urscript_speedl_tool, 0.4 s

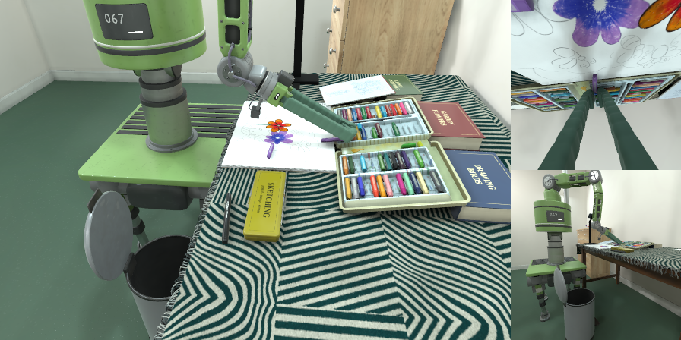R 217 441 772, 86 50 -12, 12 3 99, 8. Camera 1189, -2 59 81, 100 3 0

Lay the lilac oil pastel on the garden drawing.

speedl(in_tool([0.019, 0.003, -0.037, 0.07, 0.19, 0.10]), a=5)
rq_move(205)
